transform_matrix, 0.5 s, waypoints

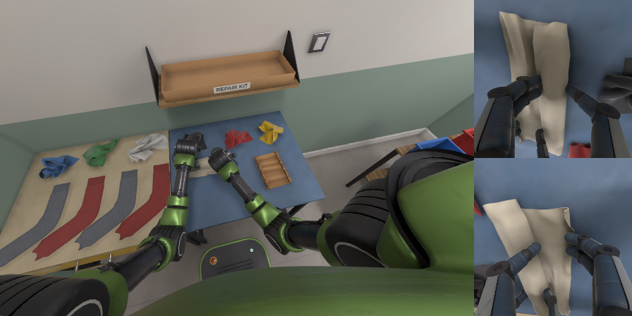R 552 -31 801, 12 0 -99, -99 0 -12, 36, tips 0 -27 145, 12 26 147, -12 27 147. L 600 89 807, -2 0 -100, 100 -1 -2, 35, tips 0 27 145, 12 -25 147, -12 -25 147. Base. Camera 99 -16 1604, 51 -12 -85, -23 -97 0
right matrix: 0.003 -0.993 0.122 0.552 -1.000 -0.003 0.002 -0.031 -0.001 -0.122 -0.993 0.801; gripper: 0.036; thumb: 0.000 -0.027 0.145; index: 0.012 0.026 0.147; middle: -0.012 0.027 0.147
left matrix: 0.014 1.000 -0.020 0.600 1.000 -0.014 -0.001 0.089 -0.001 -0.020 -1.000 0.807; gripper: 0.035; thumb: 0.000 0.027 0.145; index: 0.012 -0.025 0.147; middle: -0.012 -0.025 0.147
base: 0.000 0.000 0.000

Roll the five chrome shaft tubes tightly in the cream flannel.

right matrix: 0.002 -0.992 0.123 0.551 -1.000 -0.002 0.000 -0.032 0.000 -0.123 -0.992 0.801; gripper: 0.040; thumb: 0.000 -0.027 0.146; index: 0.012 0.032 0.148; middle: -0.012 0.028 0.148
left matrix: 0.014 1.000 -0.021 0.600 1.000 -0.014 -0.002 0.089 -0.002 -0.021 -1.000 0.815; gripper: 0.033; thumb: 0.000 0.025 0.145; index: 0.012 -0.024 0.147; middle: -0.012 -0.024 0.147
